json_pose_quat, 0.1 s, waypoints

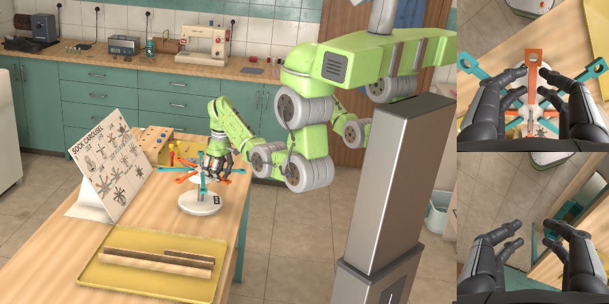R 448 -300 1052, 0 0 -100, 26 97 0, 34, tips 18 -25 146, 18 25 146, -18 25 146, -18 -24 147. L 488 118 1014, -1 -1 -100, -18 98 0, 18, tips 18 17 145, 18 -17 146, -18 -17 145, -18 16 145. Base. Camera -637 1083 1809, 67 -60 -43, -64 -76 7
{"right": {"position": [0.448, -0.300, 1.052], "rotation": [0.000, 0.129, 0.992, 0.001], "gripper": 0.034, "thumb": [0.018, -0.025, 0.146], "index": [0.018, 0.025, 0.146], "middle": [-0.018, 0.025, 0.146], "ring": [-0.018, -0.024, 0.147]}, "left": {"position": [0.488, 0.118, 1.014], "rotation": [0.007, 0.090, -0.996, 0.002], "gripper": 0.018, "thumb": [0.018, 0.017, 0.145], "index": [0.018, -0.017, 0.146], "middle": [-0.018, -0.017, 0.145], "ring": [-0.018, 0.016, 0.145]}, "base": [0.000, 0.000, 0.000]}

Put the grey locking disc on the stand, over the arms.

{"right": {"position": [0.448, -0.300, 1.053], "ring": [-0.018, -0.025, 0.147]}, "left": {"position": [0.487, 0.118, 1.026], "rotation": [0.005, 0.098, -0.995, 0.006], "gripper": 0.021, "thumb": [0.018, 0.018, 0.146], "index": [0.018, -0.019, 0.147], "ring": [-0.018, 0.018, 0.146]}}
